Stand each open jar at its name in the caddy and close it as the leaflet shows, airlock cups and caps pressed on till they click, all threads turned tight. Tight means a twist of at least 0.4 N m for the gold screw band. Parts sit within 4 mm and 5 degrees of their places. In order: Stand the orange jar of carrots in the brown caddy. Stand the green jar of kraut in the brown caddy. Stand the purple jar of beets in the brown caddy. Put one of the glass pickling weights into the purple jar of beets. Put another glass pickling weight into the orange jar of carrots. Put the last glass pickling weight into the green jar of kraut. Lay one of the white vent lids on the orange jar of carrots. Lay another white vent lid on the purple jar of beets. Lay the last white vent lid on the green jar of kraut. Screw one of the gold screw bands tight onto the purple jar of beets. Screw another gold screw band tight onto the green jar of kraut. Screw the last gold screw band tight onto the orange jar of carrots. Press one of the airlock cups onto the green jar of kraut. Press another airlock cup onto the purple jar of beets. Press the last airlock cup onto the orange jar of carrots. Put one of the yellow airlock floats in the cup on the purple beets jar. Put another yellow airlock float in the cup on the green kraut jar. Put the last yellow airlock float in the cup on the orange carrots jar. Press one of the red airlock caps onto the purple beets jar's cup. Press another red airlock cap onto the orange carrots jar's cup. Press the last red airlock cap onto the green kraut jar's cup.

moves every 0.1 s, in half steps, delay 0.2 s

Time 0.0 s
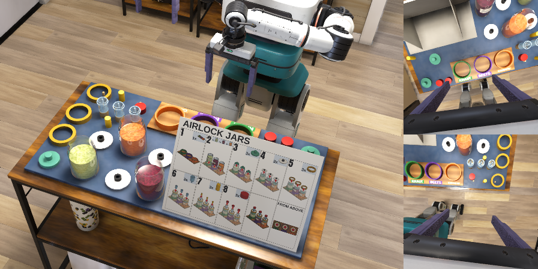C546 R470750625500600500409500542128e457702696 L531767556500600500409500542128e604718551

hold
B500500502
B500500506
B500500513
B500500520
B500500526
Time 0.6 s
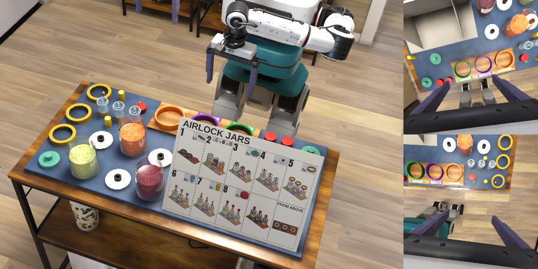C546 R471750623500600500409500541128e457702693 L533767555500600500409500540128e606718551

R501500498 B500500531
B500500537
L503500499 B500500543
B500500549
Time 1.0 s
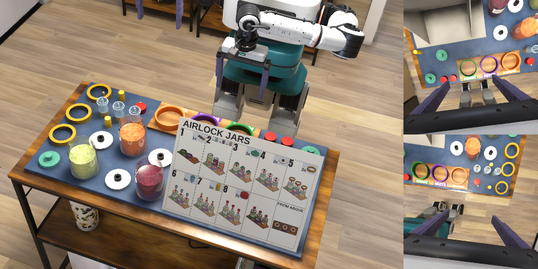C546 R475750613500600500405500532128e454702682 L543767551500600500405500532128e616718555

B500500554
B500500559
B500500563
B500500567
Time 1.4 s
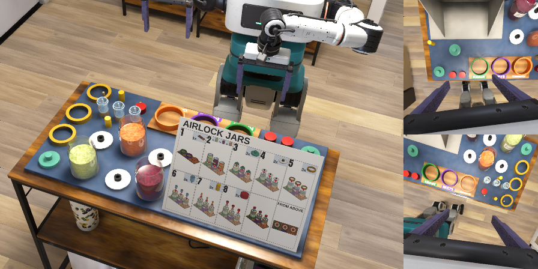C546 R483750596500600500401500516128e451702661 L561767547500600500401500515128e633718563

R503500499 B500500570
B500500573
B500500576
L502500501 B500500579
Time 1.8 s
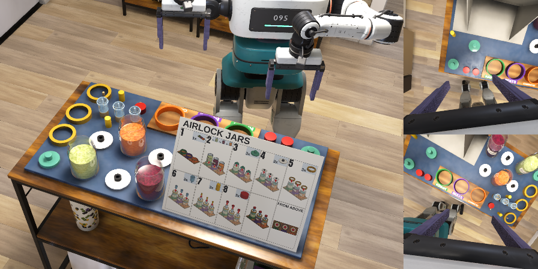C546 R497750580500600500400500497128e452702641 L582767546500600500400500497128e647718573

B500500581
B500500582
B500500582
B500500582
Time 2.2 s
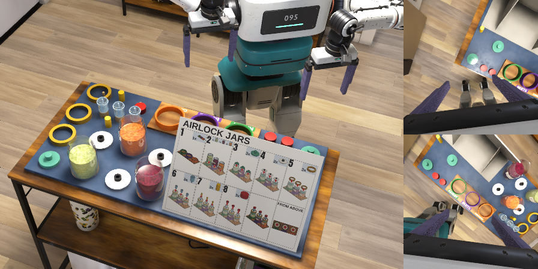C546 R521750561500600500405500469128e463702604 L612767553500600500405500469128e669718599

B500500583
B500500582
B500500581
B500500579
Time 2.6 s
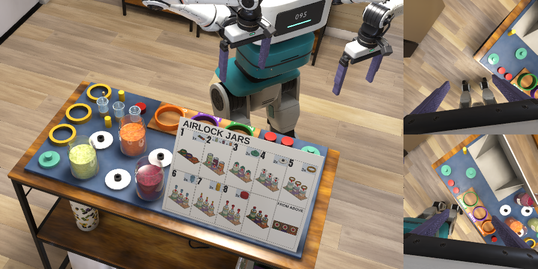C546 R547750550500600500416500446128e480702577 L638767565500600500416500446128e681718624

B500500577
B500500574
B500500571
B500500567
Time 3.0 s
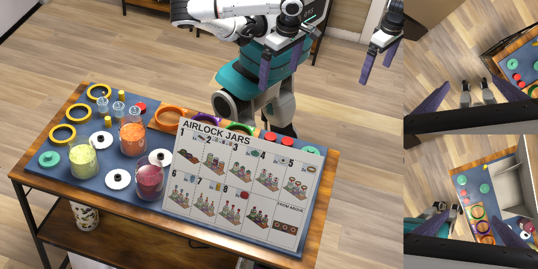C546 R573750547500600500431500428128e501702557 L658767583500600500431500427128e685718650

B500500563
R498500499 L498500499 B500500559
B500500554
B500500549
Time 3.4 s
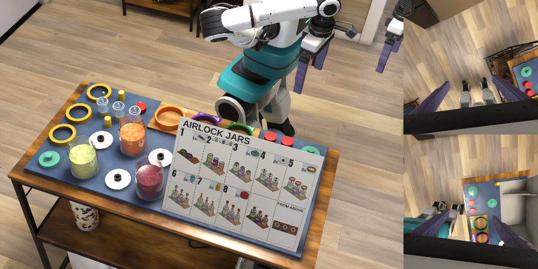C546 R592750548500600500445500417128e518702547 L669767598500600500445500416128e685718667

B500500544
B500500539
B500500533
L501500498 B500500526
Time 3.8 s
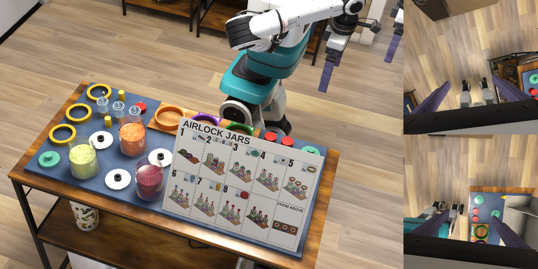C546 R608750551500600500458500409128e535702539 L677767613500600500458500409128e682718684

R498500499 B500500520
B500500514
L498500499 B500500508
B497500502
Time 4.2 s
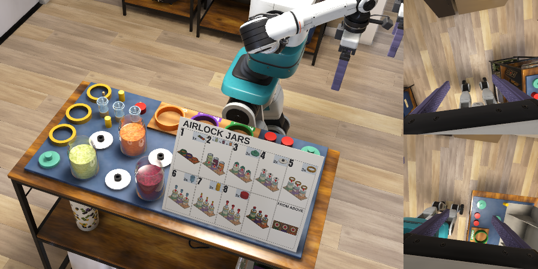C546 R616750554500600500465500406128e546702535 L680767621500600500465500406128e679718694

B488500500
B474500500
B460500500
B449500500
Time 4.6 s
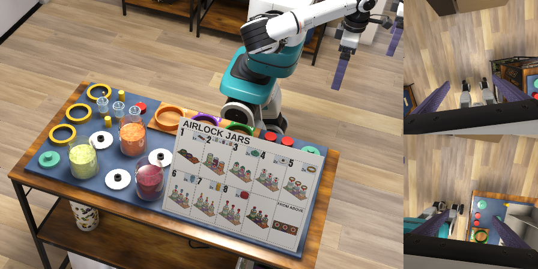C546 R612750556499600500465500406128e542702537 L676768623500600500466500406128e674718696

R496498501 B443500500
B442500500
B446500500
B453500500
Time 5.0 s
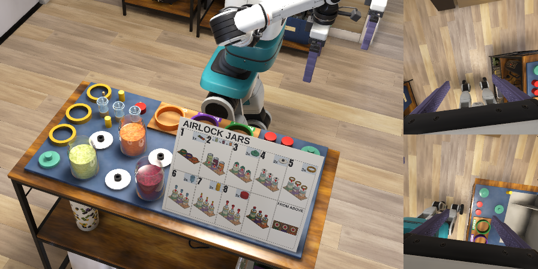C546 R592750563500600500465500406128e525702543 L655767630500600500466500406128e657718702

B463500499
B475500499
B489500500
B499500497
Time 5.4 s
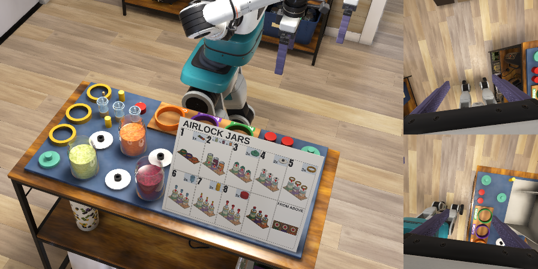C546 R573749570500600500465500406128e505702551 L636767637500600500465500406128e637718709

B502500490
B501500481
B500500473
L496498499 B499500465
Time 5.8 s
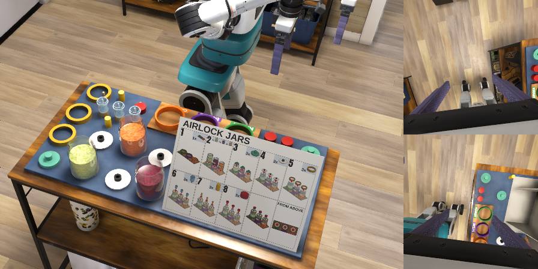C546 R569750569500600500462500407128e499702553 L635767634500600500463500407128e636718707

B499500458
R498500499 L501500498 B500500452
B500500445
B500500439
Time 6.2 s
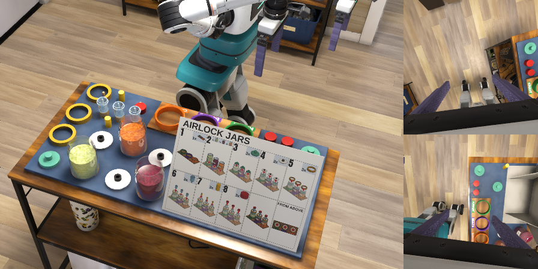C546 R556750566500600500451500413128e484703558 L629767621500600500451500413128e639718693

L498500499 B500500434
B500500430
B500500427
R498500499 B500500424
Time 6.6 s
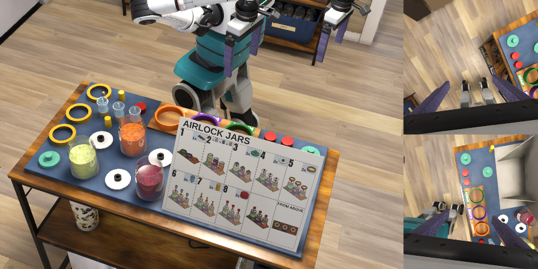C546 R533750563500600500435500424128e461703570 L616767603500600500435500424128e641718671

B500500421
B500500419
L498500499 B500500419
B500500419
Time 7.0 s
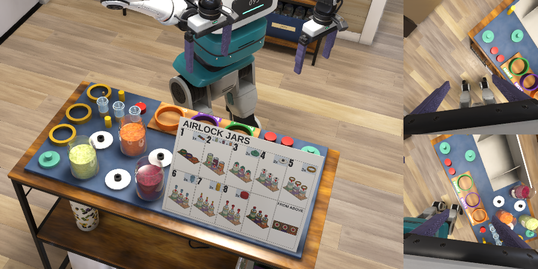C546 R506750566500600500418500443128e438703590 L597767584500600500418500442128e637718645

L500500500 B500500420
B500500422
B500500425
B500500429
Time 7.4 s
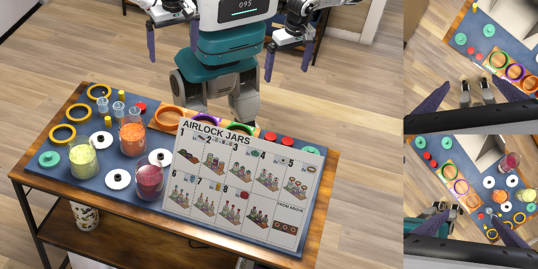C546 R481750575500600500407500464128e421703615 L573767571500600500407500464128e627718619

B500500433
B500500438
B500500443
B500500449
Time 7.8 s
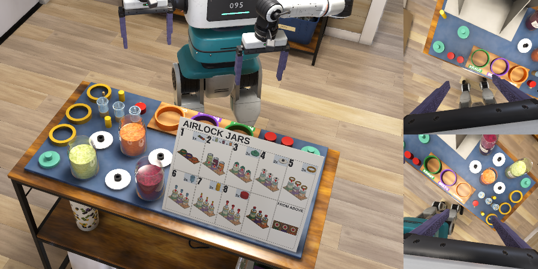C546 R461750588500600500401500485128e411703640 L550767564500600500401500485128e613718601

L502500501 B500500456
R503500499 B500500463
B500500471
B500500479
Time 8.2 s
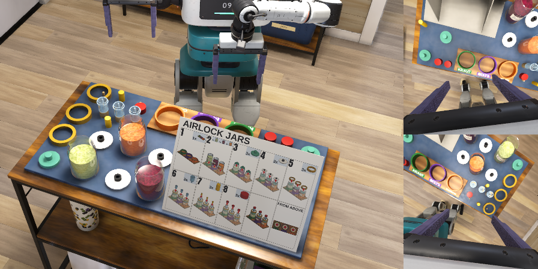C546 R450750598500600500400500499128e408703657 L535767563500600500400500499128e603718590

B500500486
R501500498 L503500499
hold
hold
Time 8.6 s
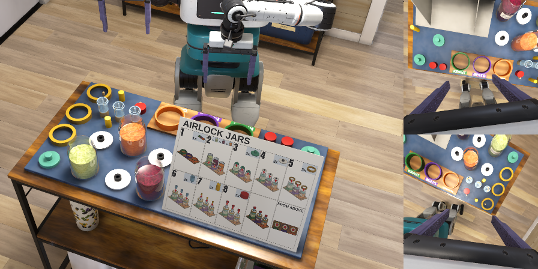C546 R447750602500600500400500503128e407703662 L530767563500600500400500503128e599718587

hold
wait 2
R498500499
R494500498499504497500
R487500495498508495500
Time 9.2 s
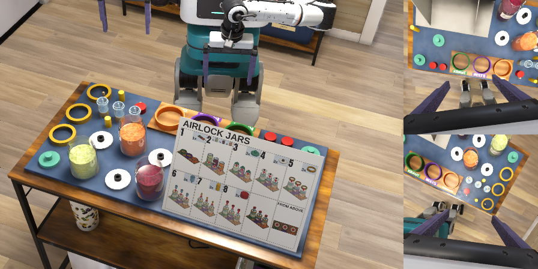C546 R447750602500600500400500503128e407702662 L531767563500600500400500503128e599718587

R479500495496510492500e488518515
R471502492495514490500e485524518
R466504488493516489500e481532519
R460508486492518487500e478540520
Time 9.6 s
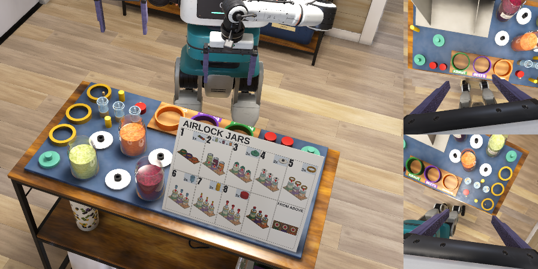C546 R444750601504600498400504508128e405705664 L531767563500600500400500503128e599718587

R456512487493520483500e476548519
R455518484494522481500e477554517
R455526482497522480500e478560509
R459534477497520478500e478566503
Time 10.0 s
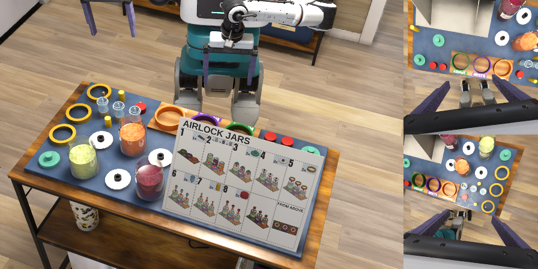C546 R435752598517598491405518523128e399718669 L531767563500600500400500503128e599718587

R463542472497520478500e479570493
R471550468499518478500
R482556462504514478500e486570474
R494560456505508479500e489566458
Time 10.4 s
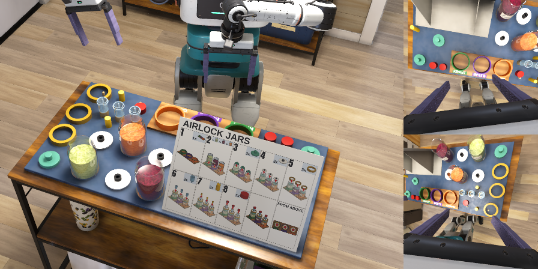C546 R426760592532593485414536537128e394734667 L531767563500600500400500503128e599718587

R507564450506506483500e495572449
R520562443507504486500e499570436
R532560439510498491500e506552430
R543552437508494494500e512532424
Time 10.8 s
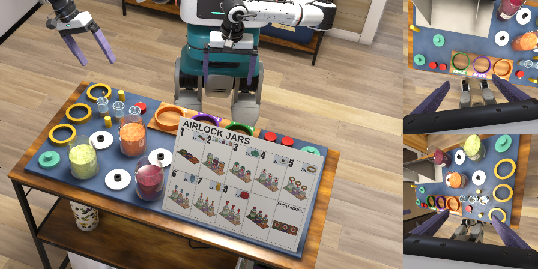C546 R425772583544588486423546544128e393746660 L530767563500600500400500503128e599718587

R552546436509494499500e518524419
R556542437509492505500e524512413
R555534439507490511500e529504419
R554524443505490515500e532492422
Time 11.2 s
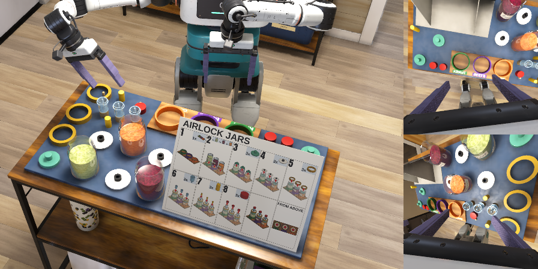C546 R434784569550587494424547545128e396755642 L531767563500600500400500503128e599718587

R551516446504490518500e535480425
R543508450501490522500e538472429
R536502453500492525500e537462439
R527498459499494527500e536460447
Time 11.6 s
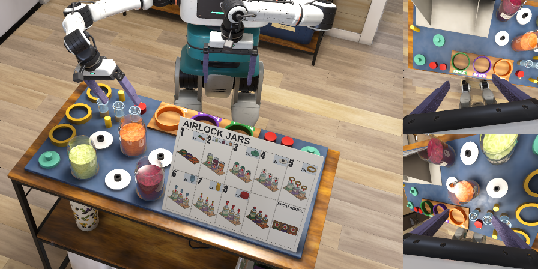C546 R447790557540592503416535541128e404753623 L531767563500600500400500503128e599718587

R520492462497494527500e536462458
R515488465496496524500e534458463
R507486468494498523500e529462472
R503482473495498521500e528464476
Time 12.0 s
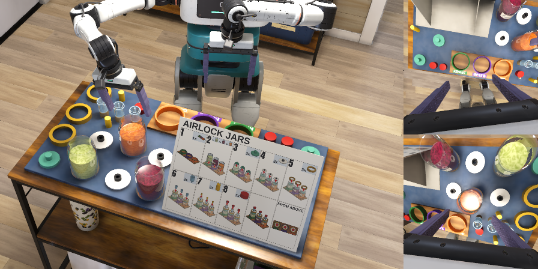C546 R454789546518598504408516535128e415742609 L531767563500600500400500503128e599718587

R503484480496498518500e524470481
R502488484495500513500e517478487
R498492489497500509500e511484493
R498494493
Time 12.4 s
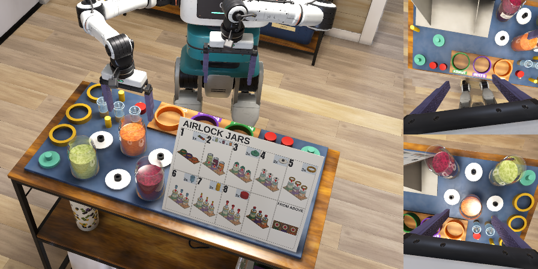C546 R454786541505600502406504533128e419737605 L531767563500600500400500503128e599718587

R501498498499500502500
hold
R500500500
hold
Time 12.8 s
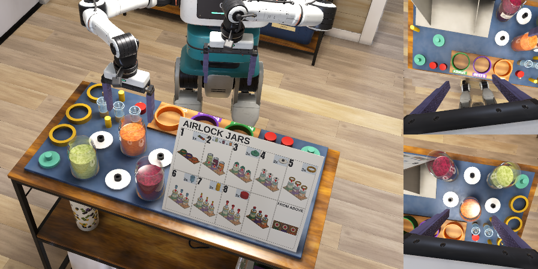C546 R454784539500600500406500533128e421735604 L531767563500600500400500503128e599718587

hold
R502506501
R502514501
R502530501
R500546500
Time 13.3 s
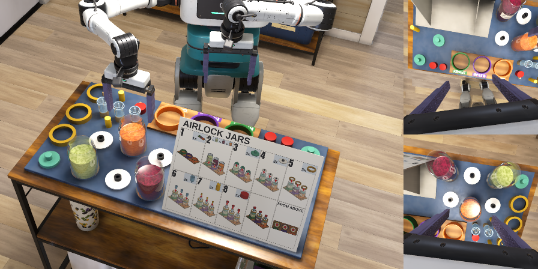C546 R454785540500600500406500533128e421735604 L531767563500600500400500503128e599718587

R500554500
R500556500
R500554500499498497500
R500550500
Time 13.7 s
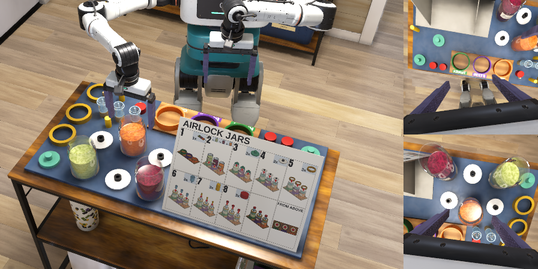C546 R455795540500600500406500533128e419740605 L530767563500600500400500503128e599718587

R500540500500500500500
R500526500
R502514501
R500506500
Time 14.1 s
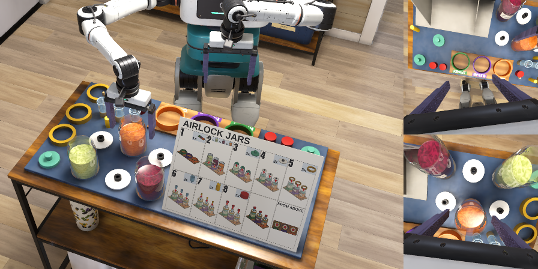C546 R455806540500600500406500533128e418744605 L530767563500600500400500503128e599718587

hold
hold
R500500500500500500460
R500500500500500500460
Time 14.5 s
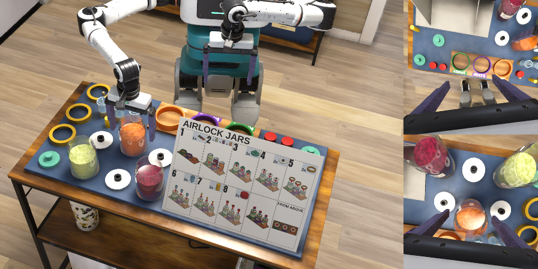C546 R455807540500600500406500533128e418745605 L531767563500600500400500503128e599718587

R500500500500500500460
hold
R500500500500500500470
hold
hold
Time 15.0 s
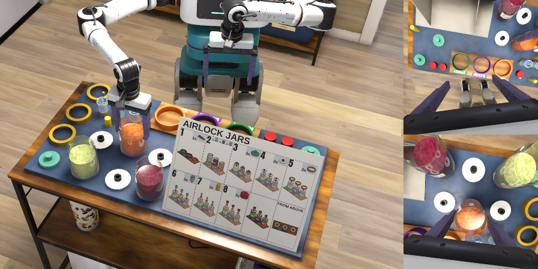C546 R455807540500600500406500533089e418745605 L531767563500600500400500503128e599718587

hold
hold
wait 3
R500492500 L509500499
R502478501 L522502497
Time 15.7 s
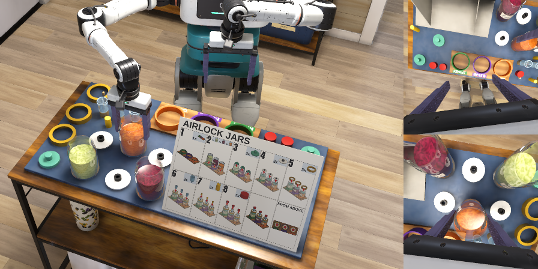C546 R455807540500600500406500533089e418745605 L531767563500600500400500503128e599718587

R507446505 L549502492
R515418512498496499500 L577504487
R530406530498492499500 L597506483e579508515
R545412548500488500500 L606508482e586494528
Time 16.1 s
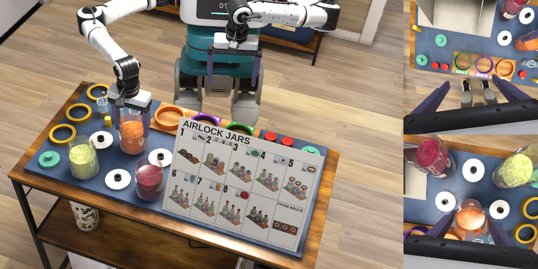C546 R455802540500600500406500533089e418743605 L536768562500600500400500503128e604719587

R559430561500486500500 L610508482e584496534
R566450570500484500500 L609508481e577510534
R573470577500482500500 L609512481
R575492577502480501500 L609514481
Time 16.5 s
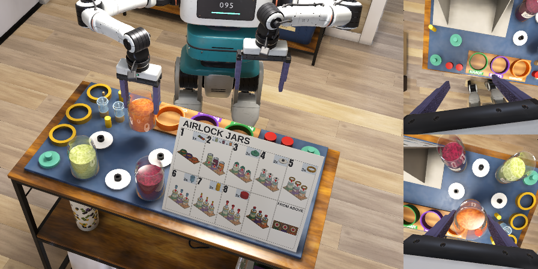C546 R466783552500600499403500523089e418735607 L562770557499600500400499503128e627721595

R567518568503482499500e503498497 L609516481
R554538557503486499500 L606520482
R532542535 L598526481
R514536514 L586532484
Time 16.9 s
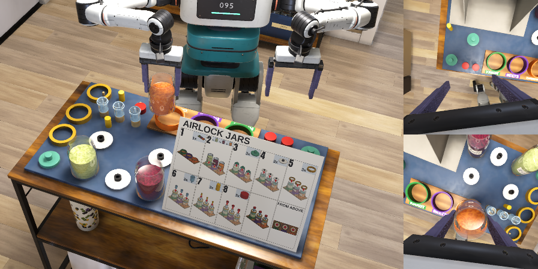C546 R479783566500600499401500511089e419734606 L583772554499600500400499503128e638725601

R503522503501498498500 L556534490
R500508500 L527530495e513508511
R500500500500500500500 L509520499
L502510501
